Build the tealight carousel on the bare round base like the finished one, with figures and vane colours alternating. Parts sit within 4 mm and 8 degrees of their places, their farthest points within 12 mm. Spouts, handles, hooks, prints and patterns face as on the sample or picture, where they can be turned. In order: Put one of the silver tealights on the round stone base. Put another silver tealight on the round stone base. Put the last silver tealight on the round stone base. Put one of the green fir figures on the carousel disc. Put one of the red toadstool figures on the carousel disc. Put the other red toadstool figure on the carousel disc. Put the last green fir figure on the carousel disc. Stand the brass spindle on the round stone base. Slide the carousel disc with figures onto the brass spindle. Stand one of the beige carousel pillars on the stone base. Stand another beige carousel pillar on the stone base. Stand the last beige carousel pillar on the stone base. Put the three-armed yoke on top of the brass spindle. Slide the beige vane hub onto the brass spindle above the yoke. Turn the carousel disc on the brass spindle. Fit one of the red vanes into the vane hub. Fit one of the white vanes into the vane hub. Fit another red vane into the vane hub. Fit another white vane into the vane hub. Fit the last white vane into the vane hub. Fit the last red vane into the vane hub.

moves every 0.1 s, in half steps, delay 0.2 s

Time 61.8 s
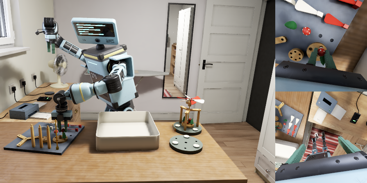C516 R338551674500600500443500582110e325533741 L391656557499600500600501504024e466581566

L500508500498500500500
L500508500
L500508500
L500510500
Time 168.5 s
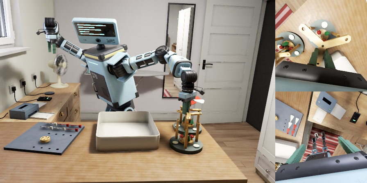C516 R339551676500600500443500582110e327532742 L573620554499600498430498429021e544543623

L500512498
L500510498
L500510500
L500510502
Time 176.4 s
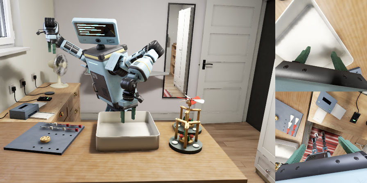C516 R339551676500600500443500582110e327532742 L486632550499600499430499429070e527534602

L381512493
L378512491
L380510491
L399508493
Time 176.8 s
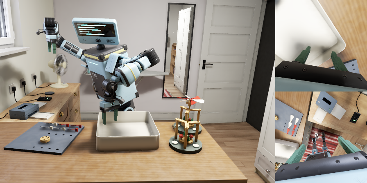C516 R339551676500600500443500582110e327532742 L459635549500600499430499429070e520545588

L419506493
L427506494498500502500e449652478
L415508495e421636481
L397508495e395612481
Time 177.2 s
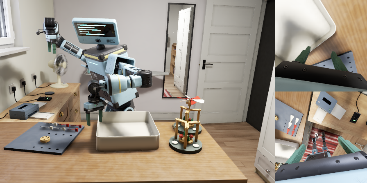C516 R339551676500600500443500582110e327532742 L439636547499600500430499429070e512575577

L385512497e377588483
L379510495e376548486
L379512495e378524489
L379508493
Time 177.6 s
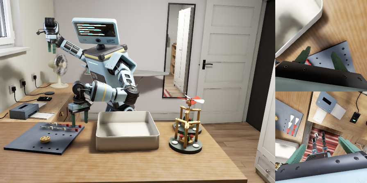C516 R339551676500600500443500582110e327532742 L417638546499600500430499429070e491600573

L379512495
L379514493
L384522493
L395532494
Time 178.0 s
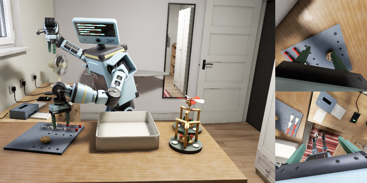C516 R339551676500600500443500582110e327532742 L390640545499600500429499429070e464604573

L421542497
L455548497
L481540496
hold
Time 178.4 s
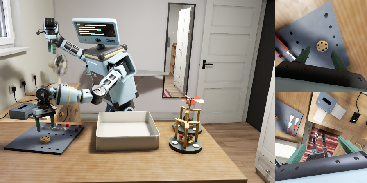C516 R338551676500600500443500582110e327532742 L370647544499600500429499429070e440602578

L502506500
L502502500
hold
hold
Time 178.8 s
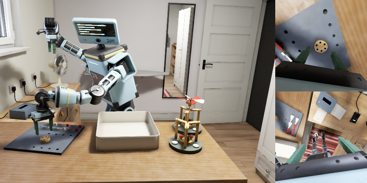C516 R339551676500600500443500582110e327532742 L369651544499600500429499429070e438603580

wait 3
L500514500502500500500
L500530500
L500544502
L500546502
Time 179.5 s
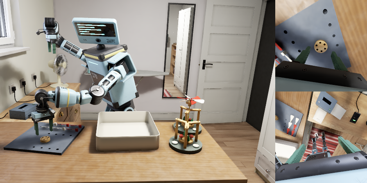C516 R339551676500600500443500582110e327532742 L369652544499600500429499429070e438604580

L500540500
L500528500
L500516500
hold
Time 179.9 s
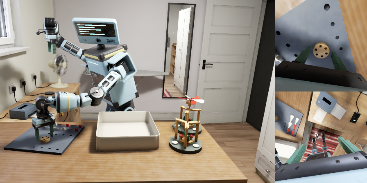C516 R339551676500600500443500582110e327532742 L369661544499600500430499429070e437607582

hold
L500500500500500500460
L500500500500500500460
L500500500500500500460
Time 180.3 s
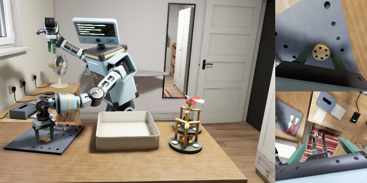C516 R339551676500600500443500582110e327532742 L369663544499600500430499429070e437607582

L500500500500500500490
L500500500500500500490
L500500500500500500490
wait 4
L500482500
L502462500
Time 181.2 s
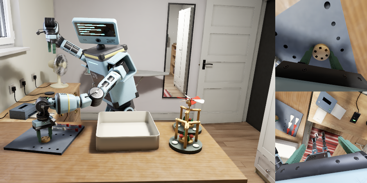C516 R339551676500600500443500582110e327532742 L369663544499600500430499429052e437607582

L510442499
L524432501
L555430502500498500500
L587438502
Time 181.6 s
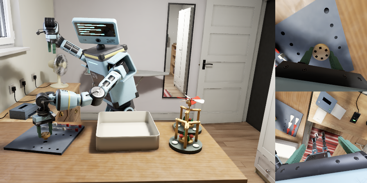C516 R339551676500600500443500582110e327532742 L370654544499600500429499429052e439606580

L609452504502498500500e613496469
L618466507502496500500e622490474
L619476507e629474480
L621480507502498498500e629464488
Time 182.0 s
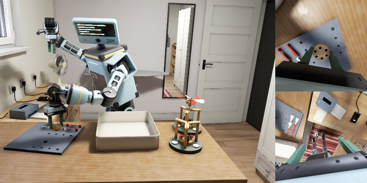C516 R339551676500600500443500582110e327532742 L390642545498600499431498428052e457605574

L621480507502496500500
L623482506
L621480507502498500500
L621480507502498500500
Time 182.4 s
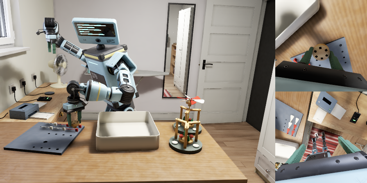C516 R339551676500600500443500582110e327532742 L416637546498600499432498426052e485598571

L617480505502498500500
Re500500500 L611480506500498500500e587354543
L611480506500496500500
L617478505
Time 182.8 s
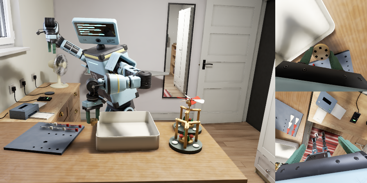C516 R339551676500600500443500582110e327532742 L441633547499600500433499425052e511577576

L621478507502496498500e550396571
L623478506e548428573
L621478507500498500500e544444574
L621478505500498500500e540452572
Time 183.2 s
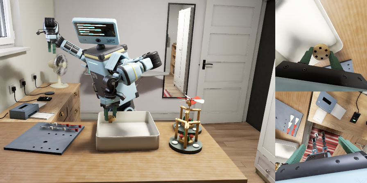C516 R339551676500600500443500582110e327532742 L467629549499600500436499423052e524549590

L619478507500496498500e536464568
L619480507e531474565
L619480505500498500500
L619480505500496500500
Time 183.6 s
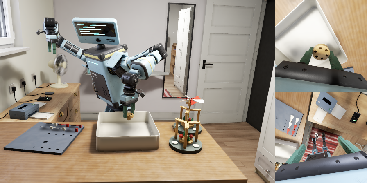C516 R339551676500600500443500582110e327532742 L493624550499600499437499422052e533538606

L619480507
L619478507502498498500
L619478507502498498500
L619480505500496500500
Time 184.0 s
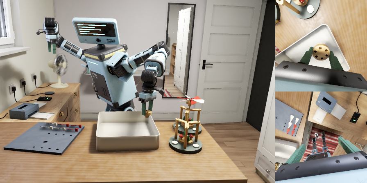C516 R339551676500600500443500582110e327532742 L519620551498600499439498421052e539536619

L619480507
L619478507500498498500
L613480505500498498500
L605486504500496498500
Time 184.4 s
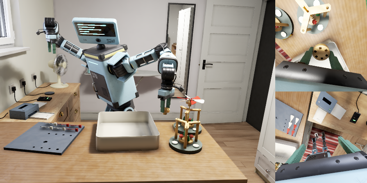C516 R339551676500600500443500582110e327532742 L546616553498600499441498420052e544538627

L581496505
L555508502
L528510501
hold
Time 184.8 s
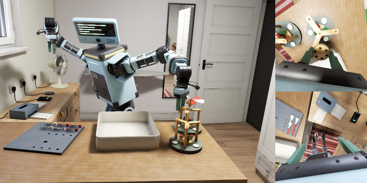C516 R339551676500600500443500582110e327532742 L566614554499600499442498418052e546543628

L500500500500500500500
hold
hold
hold
hold
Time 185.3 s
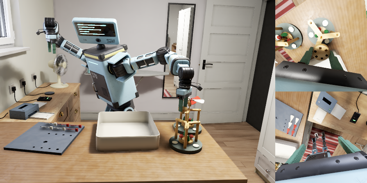C516 R339551676500600500443500582110e327532742 L568615554499600499442498418052e546545627

hold
L515502492
L533504486
L536506484
L533506486
L519502494
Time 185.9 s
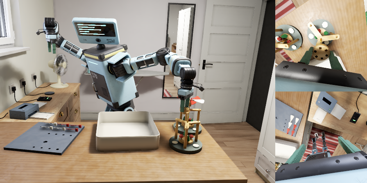C516 R339551676500600500443500582110e327532742 L572615553499600499442498418052e546547624

L506500499
hold
hold
hold
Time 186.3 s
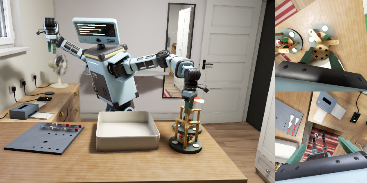C516 R339551676500600500443500582110e327532742 L576616551499600499442498418052e546549621

L500504500
L500508500
L500510500
L500510500
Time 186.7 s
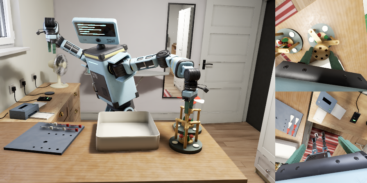C516 R339551676500600500443500582110e327532742 L576617551499600499442498418052e546549621

L500510500
L500510500
L500510498
L500510498
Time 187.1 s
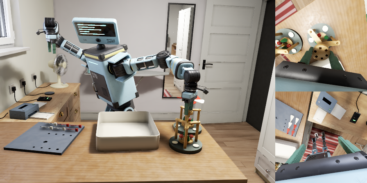C516 R339551676500600500443500582110e327532742 L576619551499600499442498418052e546550621

L500510500
L500510500
L500510500
L500510500
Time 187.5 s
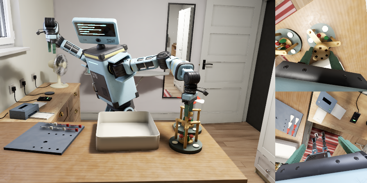C516 R339551676500600500443500582110e327532742 L576621551499600499442498418052e547551621

hold
L500506500
L500500498
hold
hold
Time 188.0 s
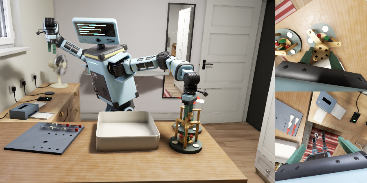C516 R338551676500600500443500582110e327532742 L576622551499600499442498418052e547552621

hold
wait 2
L500500500500500500514
hold
hold
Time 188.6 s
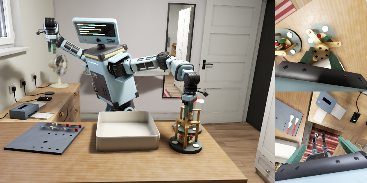C516 R339551676500600500443500582110e327532742 L576622551499600499442498418052e547552621

hold
L500494500
L500480500
L494470497500494498500
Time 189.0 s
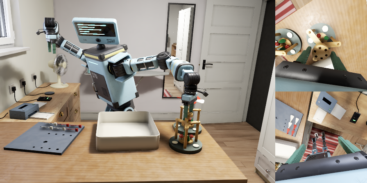C516 R339551676500600500443500582110e327532742 L576622551499600499442498418066e547552621

L485468492497484494500
L472478483493470489460
L461494476490458483460
L453506473492450479460
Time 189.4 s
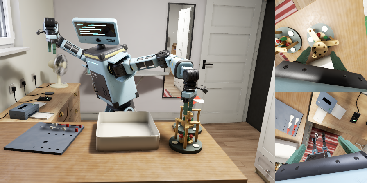C516 R339551676500600500443500582110e327532742 L575616550501600498447499415066e546549621

L451510471494448479460
L453512473496448478469e461460456
L455514475497446476500e456466447
L462516480499448476500
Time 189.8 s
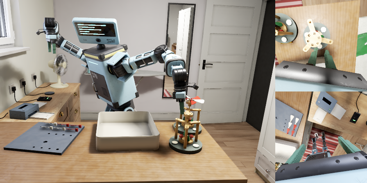C516 R339551676500600500443500582110e327532742 L565616544516599496479499402017e542540619

L468522481501450476500
L478532484505450473500
L487540487507452473500
L503554494509456475500
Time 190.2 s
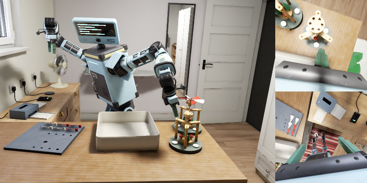C516 R339551676500600500443500582110e327532742 L556620540534594506518499402000e532536606

L522570500511460475500
L535580504513464476500
L541582507514470478500
L539578510512480483500
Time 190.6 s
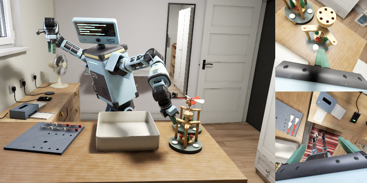C516 R338551676500600500443500582110e327532742 L557632538546585526550500413000e525548591

L531568511509488487500
L521554510505494491500
L515544508504500496500
L509532505502502498500
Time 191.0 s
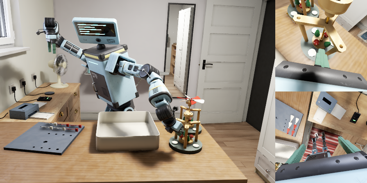C516 R339551675500600500443500582110e327532742 L565649540550575542564500423000e519569581

hold
L502502500
hold
L500500500
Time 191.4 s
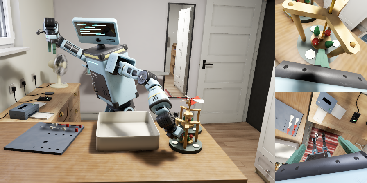C516 R339551676500600500443500582110e327532742 L567656541552574544564500423000e517576580

hold
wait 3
L504504504500496500500
L509508509
L511510511500496500500
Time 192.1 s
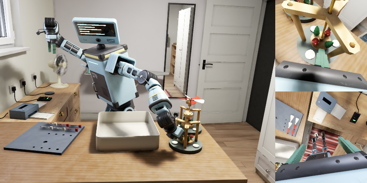C516 R339551676500600500443500582110e327532742 L567656541552574543564500423000e517576580

L513508511500496498500
L511506513
L511502511500498500500
L507500507
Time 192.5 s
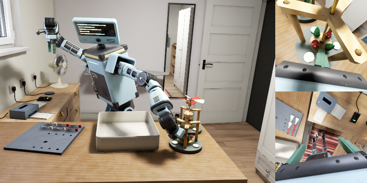C516 R339551676500600500443500582110e327532742 L569658543551573545567500426000e517578580

hold
hold
hold
L500502498
L500504498
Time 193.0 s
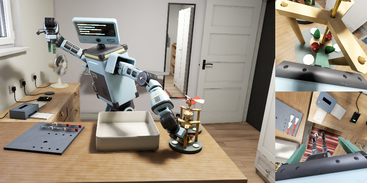C516 R339551676500600500443500582110e327532742 L571658545550573545567500426000e517578581

L498506500
L500506500
L500506500
hold
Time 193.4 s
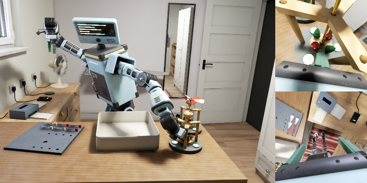C516 R339551676500600500443500582110e327532742 L570659545550573545567500426000e517579580

hold
hold
L500504500500502500500
hold
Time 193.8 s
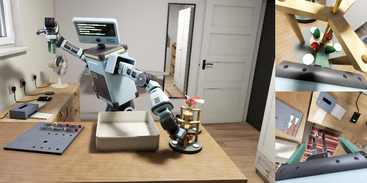C516 R339551676500600500443500582110e327532742 L571659544551573545567500426000e517579580

L498504500500506502500
L498504502500510502500
L496504504498514500500
L495504507500518500500
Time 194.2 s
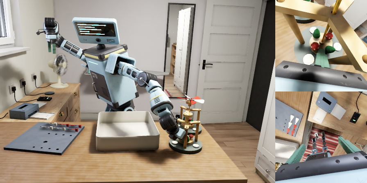C516 R339551676500600500443500582110e327532742 L570659545552573544565500424000e517578580

L493504507500522502500
L495504507500522502500
L497504506500520500500
L497504506500518500500
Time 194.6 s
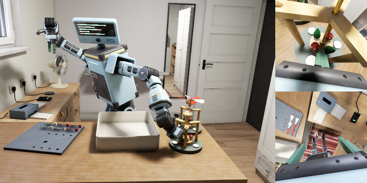C516 R339551676500600500443500582110e327532742 L569659546557574536554499416000e519570582

hold
hold
L500504500
hold
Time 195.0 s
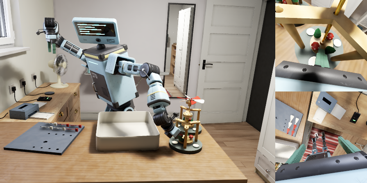C516 R339551676500600500443500582110e327532742 L569659547561573530545499411000e520565583

L500504500500502500500
L500504502500506500500
L498504504500512502500
L497504506500518502500
L497504508500522500500
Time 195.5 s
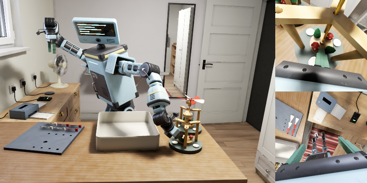C516 R339551676500600500443500582110e327532742 L569659547562573528542499409000e520564583

L497504508500522500500
L497504508500524502500
L497504510500524502500
L499504510500524500500
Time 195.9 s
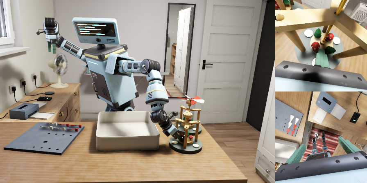C516 R338551676500600500443500582110e327532742 L568659548566573518528498404000e521559584

L499504510500526500500
L499504510502526500500
L499504510502524502500
L501504508500522502500
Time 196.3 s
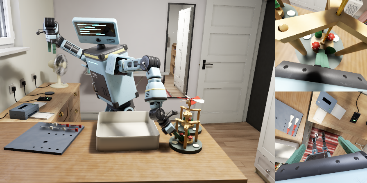C516 R338551676500600500443500582110e327532742 L568659550568573505509498400000e520553585

L501504508500522502500
L501504510500520500500
L501504508500516500500
L500504504500512500500
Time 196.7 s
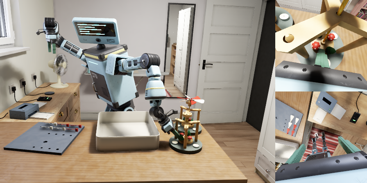C516 R339551676500600500443500582110e327532742 L568659552568573493492498400000e520550586

L500504502
hold
L500504502502502502500
hold
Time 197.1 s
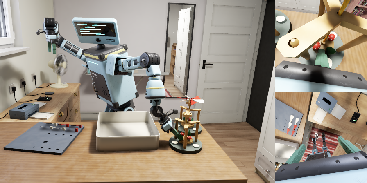C516 R339551676500600500443500582110e327532742 L568659553568573488485498401000e520548586

hold
L500502500
L500498500
L498496500
